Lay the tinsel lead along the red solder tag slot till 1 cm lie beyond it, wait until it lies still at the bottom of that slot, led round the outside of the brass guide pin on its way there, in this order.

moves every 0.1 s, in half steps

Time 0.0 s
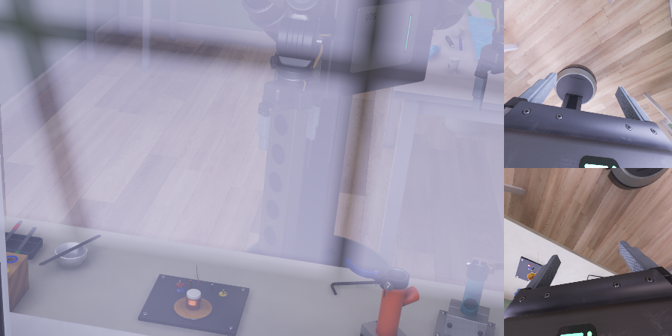C525 R528670640500600500581500559110e483581680 L641656680500600500419500441110e649573748

R500500500500500500460
R496500495498494501460
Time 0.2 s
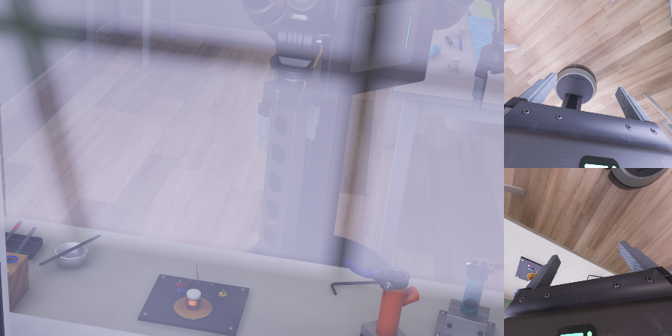C525 R528670640500600500581500559110e483581680 L641656680500600500419500441110e649573748

R491500489496484500460
R481500480493472499460
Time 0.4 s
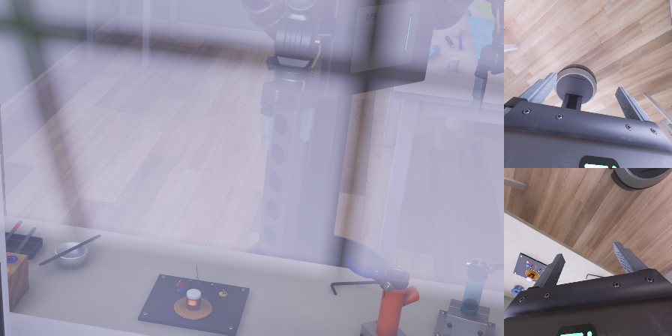C525 R527670639500600498576501564084e483581680 L641656680500600500419500441110e649573748

R473502473491460500464
R464504463487446501500
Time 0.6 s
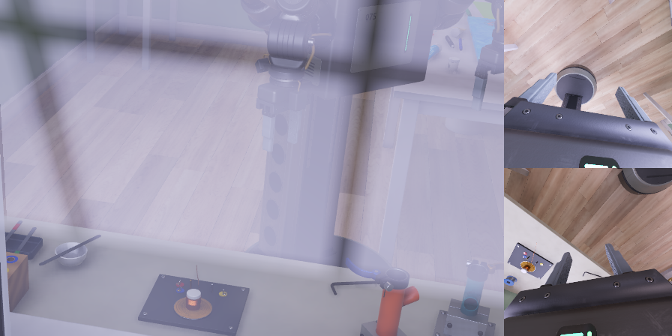C525 R524670636501600495566503575056e481582681 L641656680500600500419500441110e649573748

R459508457485438505500
R458510453483432505500
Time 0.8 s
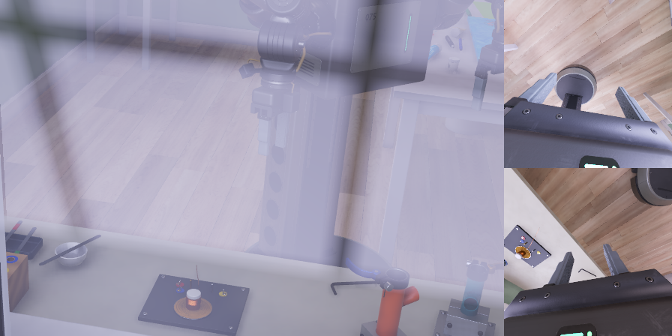C525 R519671631501599490547508588056e478583681 L641656680500600500419500441110e649573748

R456512454482432508500
R457514455482432510500
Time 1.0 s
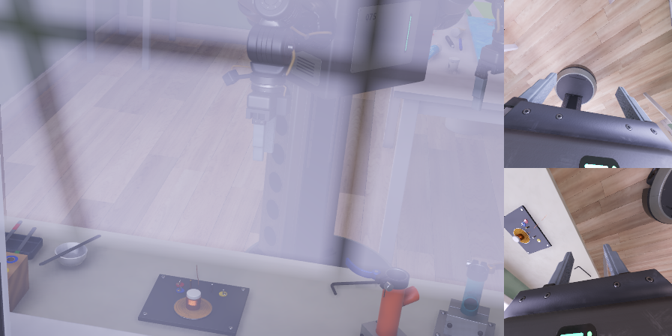C525 R515673627502599484525515596056e476585682 L641656680500600500419500441110e649573748

R459516455483432512500
R459520457482430514500
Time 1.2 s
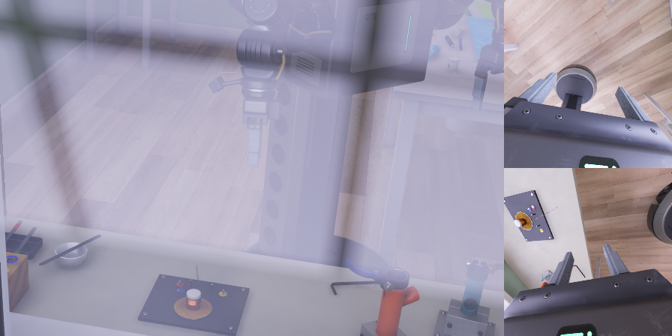C525 R511674622502598479502521598056e473586683 L641656680500600500419500441110e649573748

R461522456480430515500
R462522458481432517500
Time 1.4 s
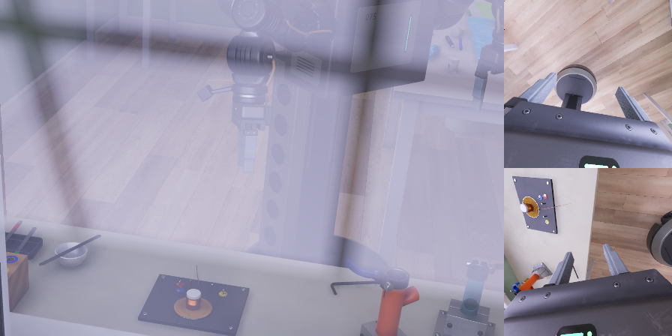C525 R507677618503596474477526594056e471589683 L641656680500600500419500441110e649573748

R461524460481434517500
R464526461480436519500
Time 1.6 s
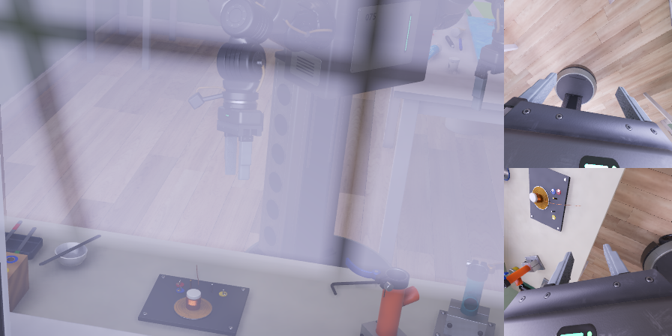C525 R503679614504595468455530584056e469591684 L641656680500600500419500441110e649573748

R464528461479434522500
R466530462481434526500e486516502
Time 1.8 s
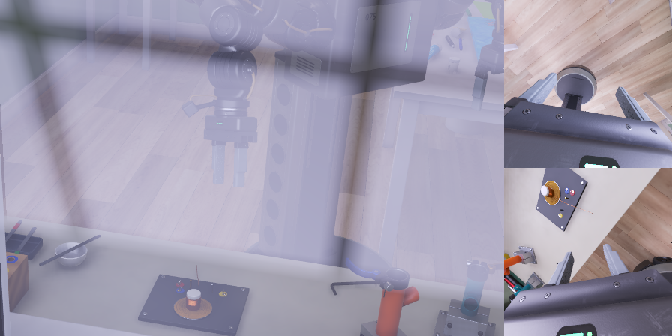C525 R499682610504593463435531570056e466594684 L641656680500600500419500441110e649573748

R467532464481436526500e487516501
R468536466480436528500
